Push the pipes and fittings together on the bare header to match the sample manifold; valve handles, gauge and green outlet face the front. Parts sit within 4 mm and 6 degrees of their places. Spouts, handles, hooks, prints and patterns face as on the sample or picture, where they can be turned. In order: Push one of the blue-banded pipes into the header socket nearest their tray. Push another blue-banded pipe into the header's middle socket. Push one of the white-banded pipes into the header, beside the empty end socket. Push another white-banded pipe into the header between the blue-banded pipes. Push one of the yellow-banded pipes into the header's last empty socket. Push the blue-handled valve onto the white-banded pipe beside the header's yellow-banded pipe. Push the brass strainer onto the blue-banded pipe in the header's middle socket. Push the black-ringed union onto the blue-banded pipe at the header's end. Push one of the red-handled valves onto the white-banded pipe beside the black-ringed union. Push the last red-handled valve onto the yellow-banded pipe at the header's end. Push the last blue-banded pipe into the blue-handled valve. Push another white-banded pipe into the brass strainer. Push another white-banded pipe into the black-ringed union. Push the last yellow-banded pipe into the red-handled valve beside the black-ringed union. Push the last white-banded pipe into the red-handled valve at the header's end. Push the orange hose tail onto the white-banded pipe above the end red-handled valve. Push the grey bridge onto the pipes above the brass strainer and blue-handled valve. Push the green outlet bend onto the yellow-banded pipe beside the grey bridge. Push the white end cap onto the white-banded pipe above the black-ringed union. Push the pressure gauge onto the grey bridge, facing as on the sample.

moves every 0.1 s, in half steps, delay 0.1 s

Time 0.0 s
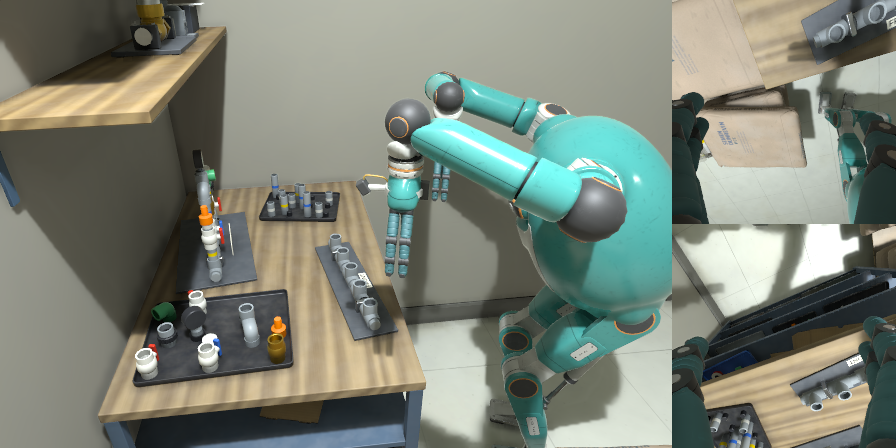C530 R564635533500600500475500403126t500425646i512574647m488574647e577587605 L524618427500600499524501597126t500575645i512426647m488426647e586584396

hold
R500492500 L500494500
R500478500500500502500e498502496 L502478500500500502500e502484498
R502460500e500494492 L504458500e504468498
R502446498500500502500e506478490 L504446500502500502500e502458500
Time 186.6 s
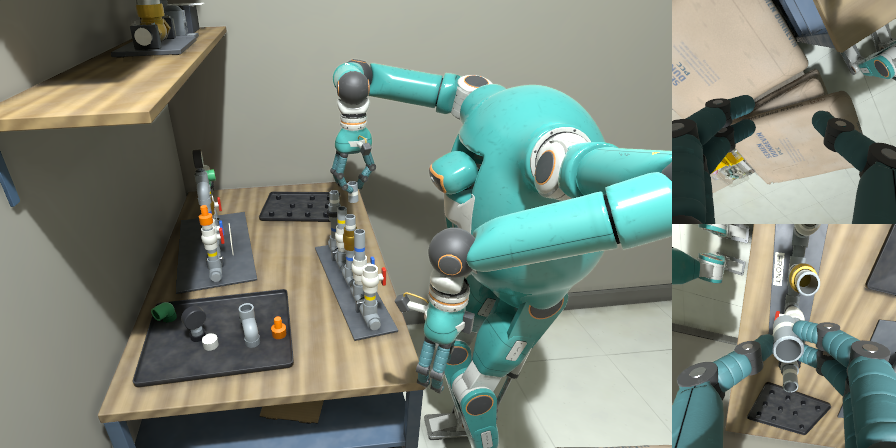C530 R505622500501600502408501461013t500485644i512515646m488516646e508572573 L537654387500600500552501586048t500533645i512468646m488468647e602564369

R519500388
R520500386
R518502387
R516514393
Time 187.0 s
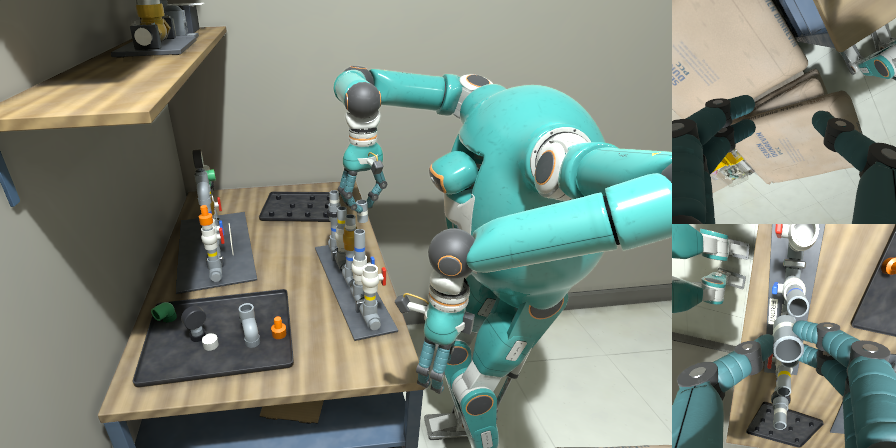C530 R509622475501600502408501461013t500485644i512515646m488516646e509572548 L537654387500600500552501586048t500533645i512468646m488468647e602564369

R517528403498500500500e524506409
R512546429
R508558455
R504550478
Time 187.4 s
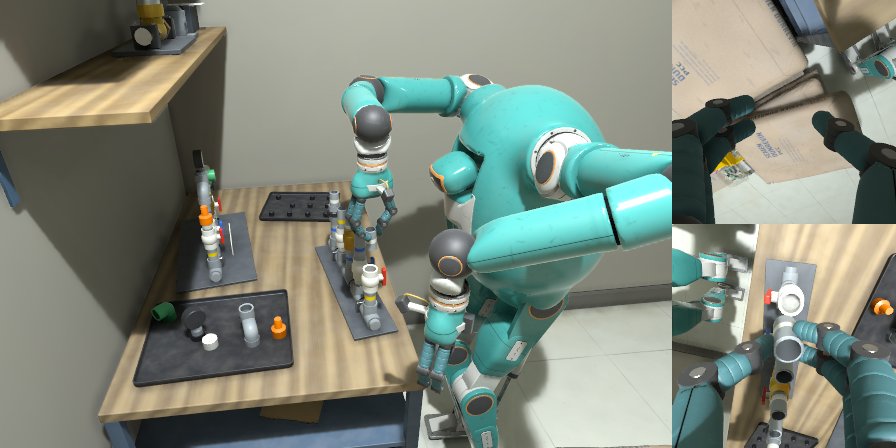C530 R512632459501600502408502461013t500485644i512515646m488516646e513576532 L537654387500600500552500586048t500533645i512468646m488468647e602564369

R501532494
R498514502
hold
R500500500
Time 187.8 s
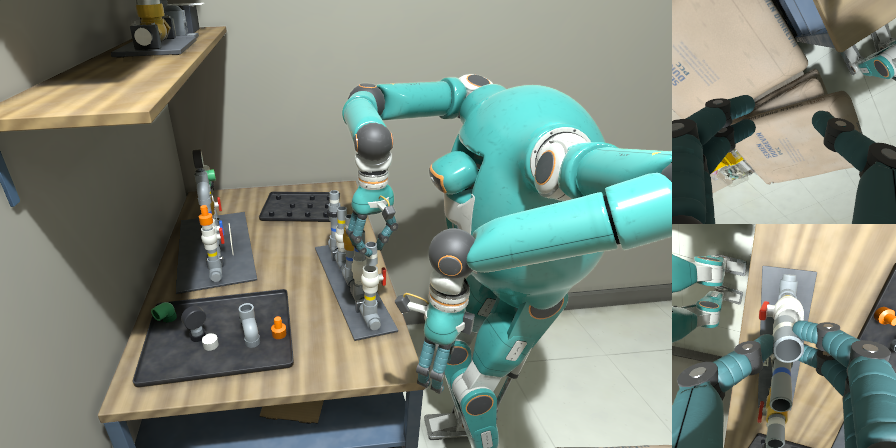C530 R512636458501600501408501461013t500485644i512515646m488516646e513578532 L537654387500600500552500586048t500533645i512468646m488468647e602564369

hold
R500502500t500526486m500474487
R500508500499500508500
R500516498496500513500
R500516498
R498514500
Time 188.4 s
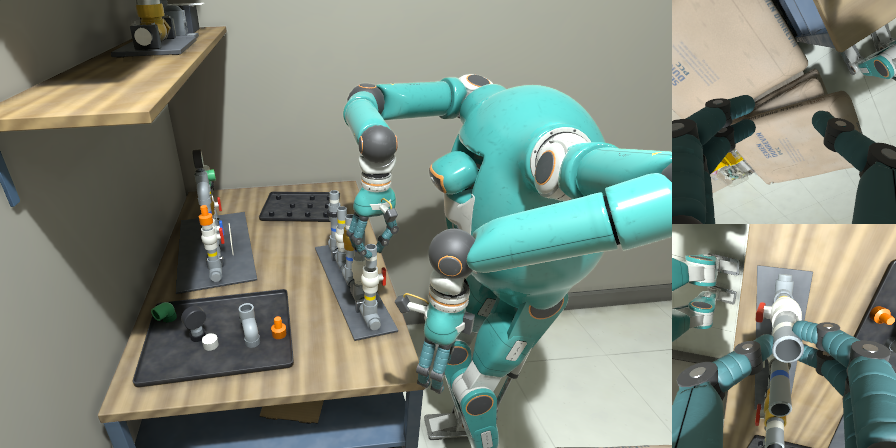C530 R512639458495600499408495461013t500485644i512515646m488516646e513579533 L537654387500600500552500586048t500533645i512468646m488468647e602564369

R500514500
R502516500
R502520502
R502524502
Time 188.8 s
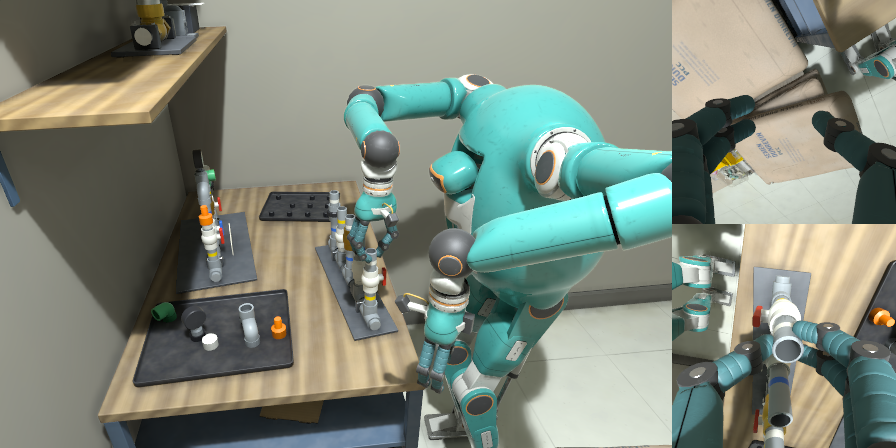C530 R512641458495600499408495461013t500485644i512515645m488516646e513581533 L537654387500600500552500586048t500533645i512468646m488468647e602564369

R502526502
R502526502500500500500
hold
R500514502
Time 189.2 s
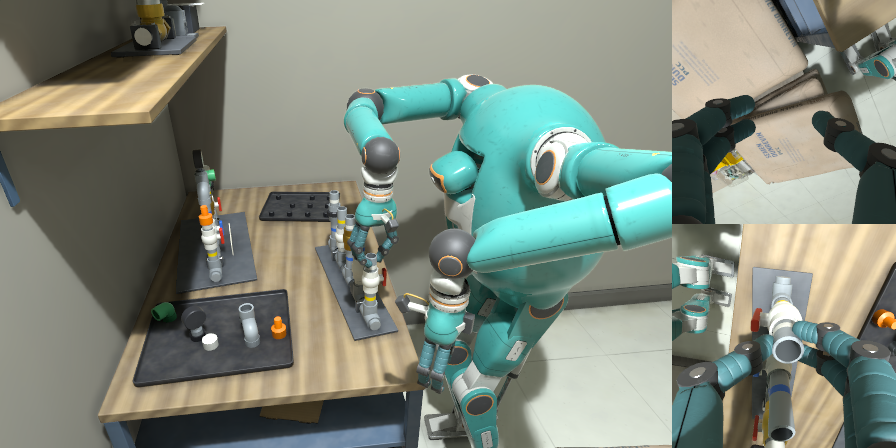C530 R512644458494600498408494461013t500485644i512515645m488516646e513582533 L537654387500600500552500586048t500533645i512468646m488468647e602564369

hold
hold
R502508502t500520490i500483493m500480491
R502506502t500507497i500494498m500493497
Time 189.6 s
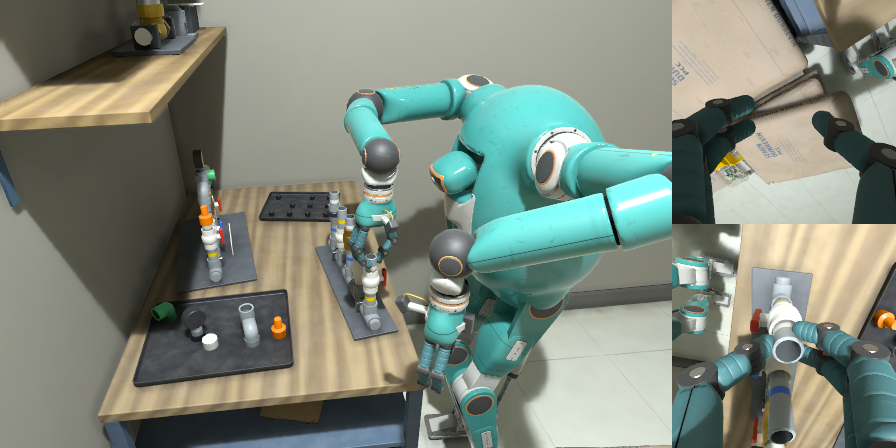C530 R512644458494600498408494461013t500485644i512515645m488516646e513582533 L537654387500600500552500586048t500533645i512468646m488468647e602564369

R500504500t500499500i500501500m500501500
R500502500t500498500i500502500m500502500
Rt500497500i500503500m500503500
R500500500t500497500i500503500m500504500
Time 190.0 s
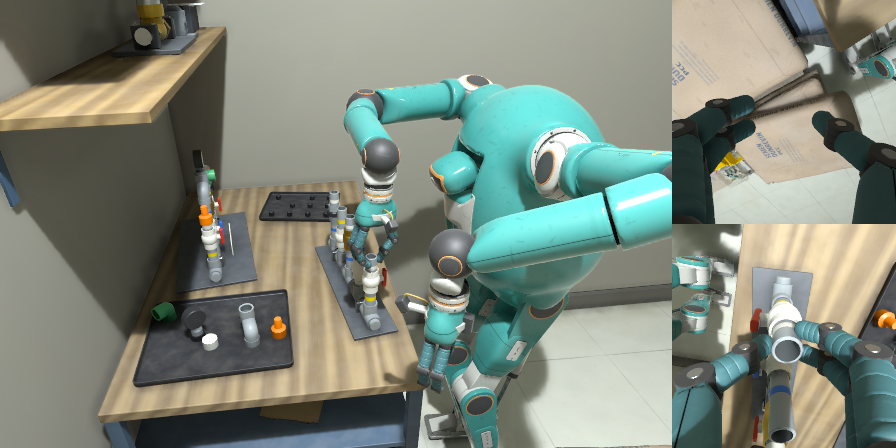C530 R512644458495600499408495461019t500482644i512518646m488519646e513582533 L537654387500600500552500586048t500533645i512468646m488468647e602564369

R500488500t500491501i500509501m500509501
R500472502m500507501
R497448516
R494432533e493456531
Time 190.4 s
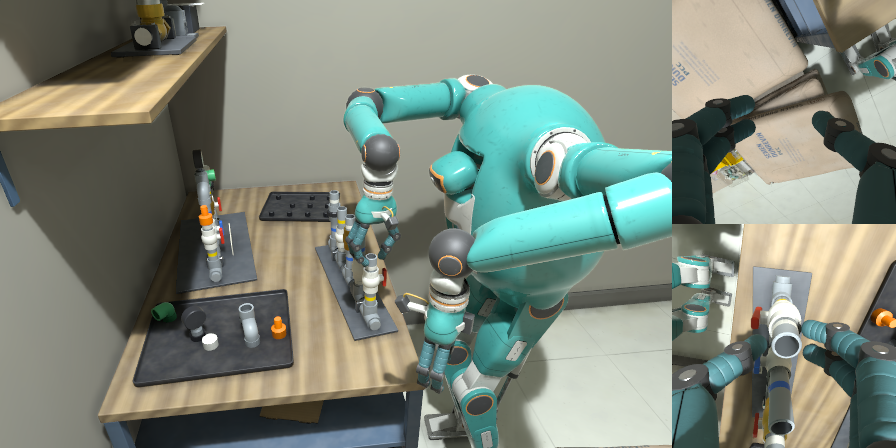C530 R512640459495600499408495461034t500474645i512525646m488526646e512579535 L536654387500600500552501586048t500533645i512468646m488468647e602564369

R487434561t500498500
R483450588500500498500
R480476606
R479492612
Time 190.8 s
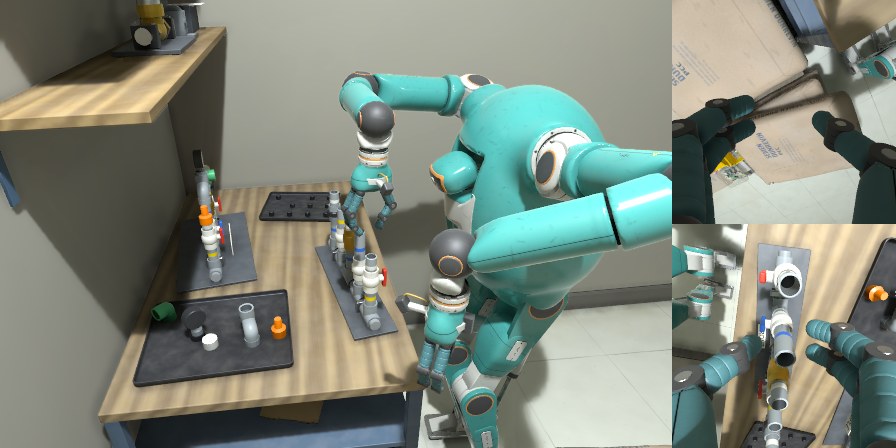C530 R509627477495600498408495461037t500472645i512526646m488526647e508573552 L536654387500600500552500586048t500533645i512468646m488468647e602564369

R479500612503500496500
R478500614e501498610
R478500614
R478500614
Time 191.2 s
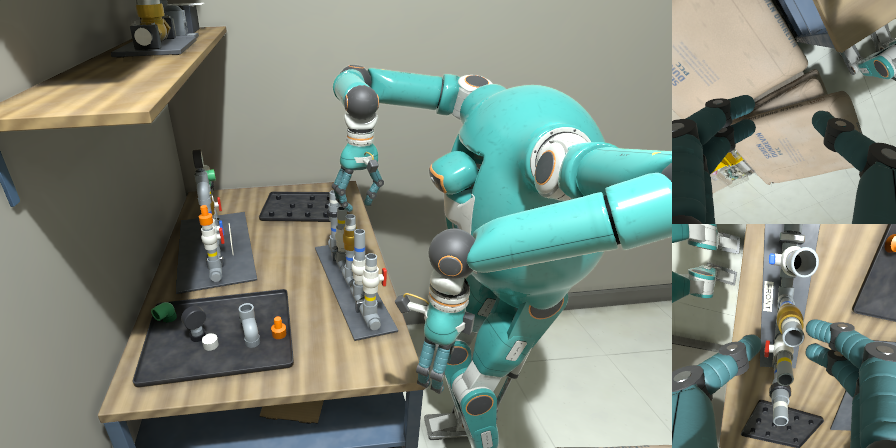C530 R504627502496600499408496461037t500472645i512526646m488526647e508573577 L537654387500600500552500586048t500533645i512468646m488468647e602564369

R478500614501500496500
R478502614
R478504614502500498500
R479506612502500498500
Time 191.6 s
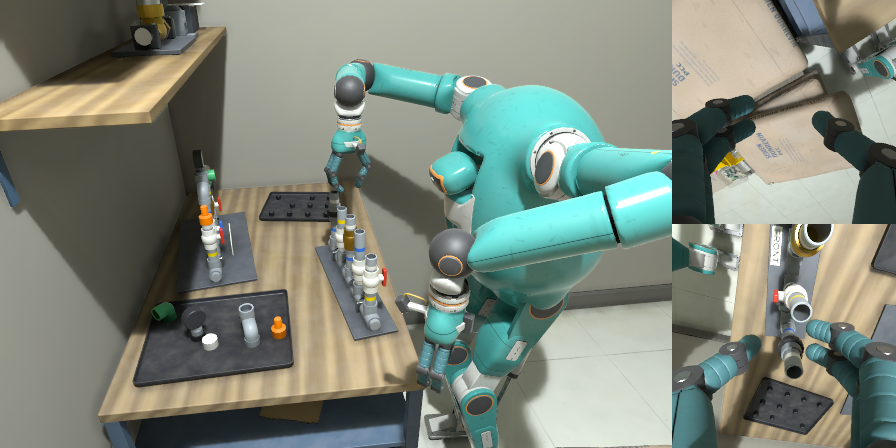C530 R500627525498600499408498461037t500472645i512526646m488526647e516575601 L536654387500600500552500586048t500533645i512468646m488468647e602564369

R478522614e556502589
R479544612502500498500
R481568598
R484582578500500498500
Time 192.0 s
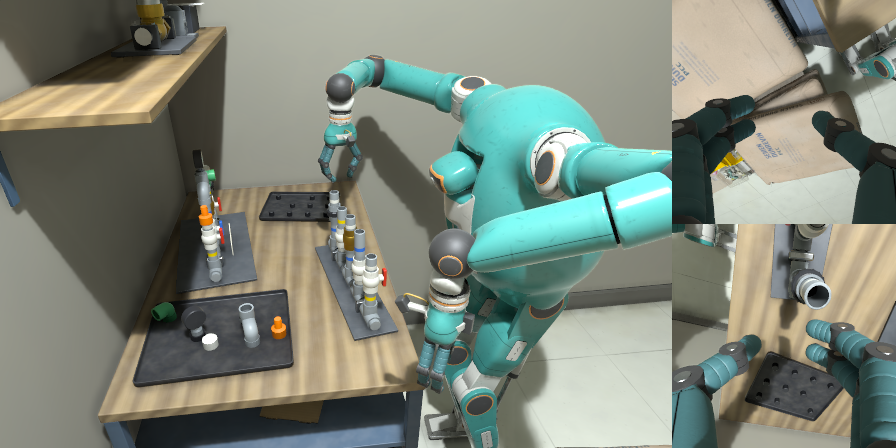C530 R496634549499600500408499461037t500472645i512526646m488526647e528578618 L537654387500600500552500586048t500533645i512468646m488468647e602564369

R489584549
R496578526
R499556508
R500534502
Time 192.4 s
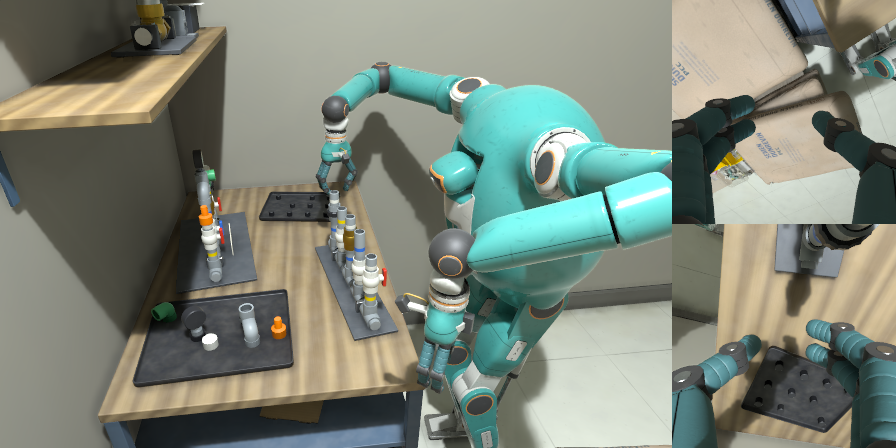C530 R494651559500600500408500461037t500472645i512526646m488526647e531584623 L536654387500600500552500586048t500533645i512468646m488468647e602564369

R500516500
hold
R500500498
hold
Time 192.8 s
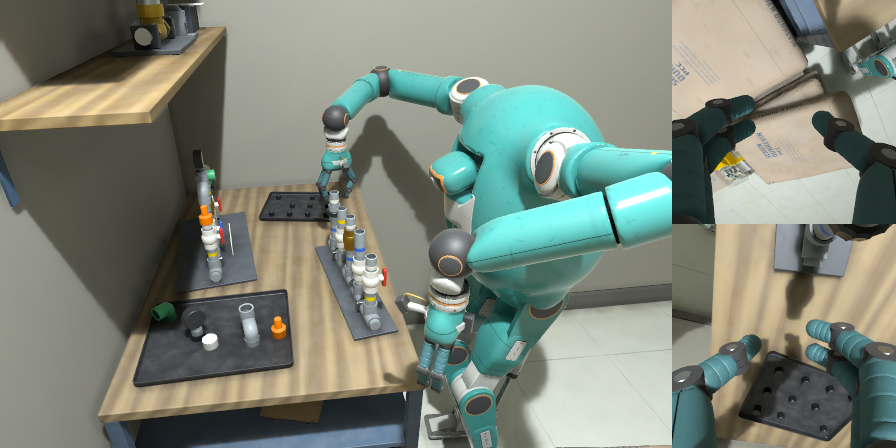C530 R494654559500600500408500461037t500472645i512526646m488526647e531585623 L537654387500600500552500586048t500533645i512468646m488468647e602564369

B500500499
B500501490
B499502474
B498503457
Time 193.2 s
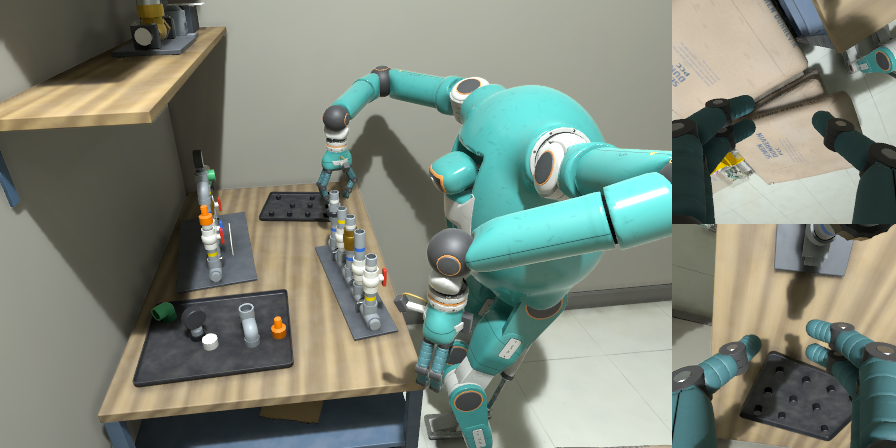C530 R496654562500600500407500464037t500472645i512526646m488526647e536585624 L532654389500600500555500584048t500533645i512468646m488468647e597564369

B498504444
B498505438
B498505438
B498505443
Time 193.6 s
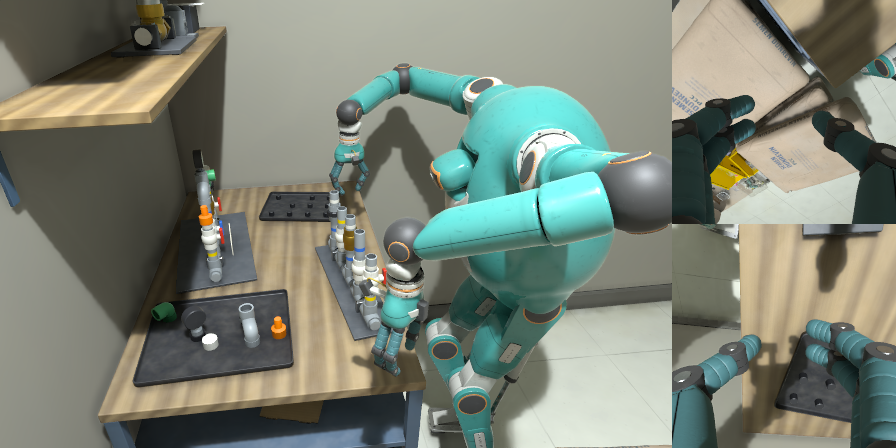C530 R507654577500600500402500479037t500472645i512526646m488526647e559585632 L516654400500600500567500574048t500533645i512468646m488468647e573564370

B498504454
B499502470
B500501488
hold
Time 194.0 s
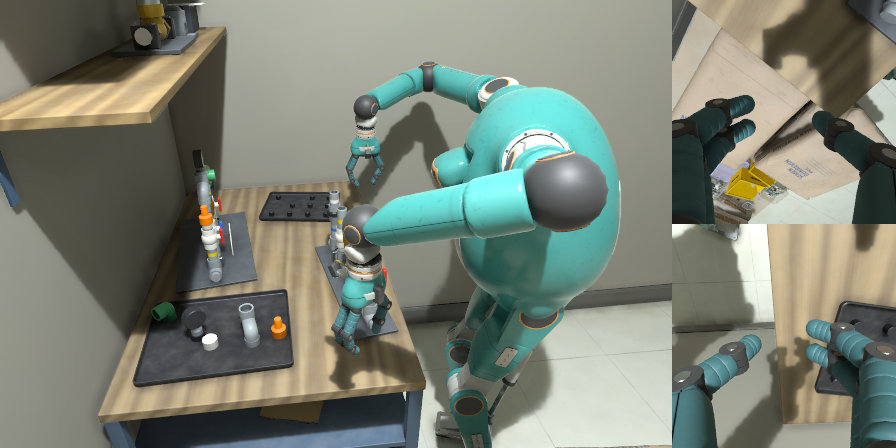C530 R517654586500600500400500491037t500472645i512526646m488526647e573585635 L504654410500600500576500565048t500533645i512468646m488468647e560564372

hold
hold
hold
hold
